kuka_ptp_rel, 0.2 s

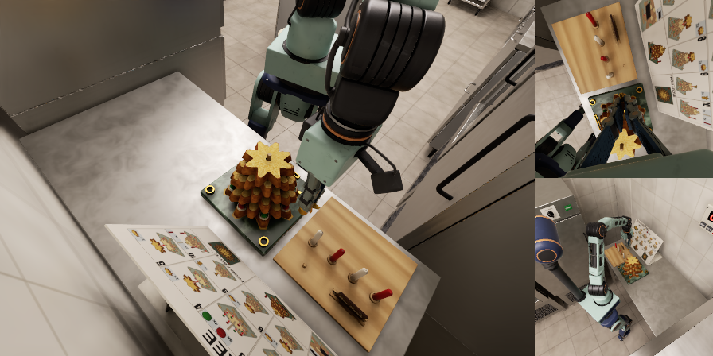R joints -34 31 -21 92 12 59 -60, 529 172 218, 1 0 -100, 94 -34 1, 5. Torso joints 432. Base. Camera 781 153 608, -55 -14 -82, -40 91 11

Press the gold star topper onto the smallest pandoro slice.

PTP_REL {A1 1.15, A2 -6.41, A3 -0.94, A4 7.50, A5 -1.81, A6 -1.27, A7 -2.27}
GRIP(0.3)
